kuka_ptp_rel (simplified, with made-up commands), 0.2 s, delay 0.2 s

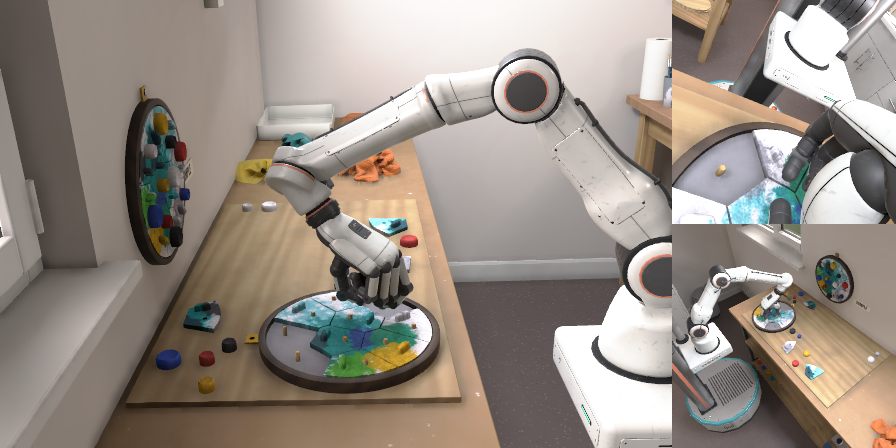R joints 12 32 85 -38 122 145, 522 -107 56, 2 -2 -100, -94 33 -2, 11, tips 24 43 154, 25 89 156, 9 62 100, -14 58 90, -30 54 81. Torso joints 406. Base. Camera 529 1019 679, 4 -93 -37, -100 -3 -4

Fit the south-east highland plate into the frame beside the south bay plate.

PTP_REL {A1 4.62, A2 0.57, A3 -0.93, A4 -4.88, A5 0.69, A6 -10.50}
GRIP(10.6)
SET_middle({middle_x -0.1, middle_y -0.2, middle_z 1.8})
SET_little({little_x -0.3, little_y -0.2, little_z 1.2})
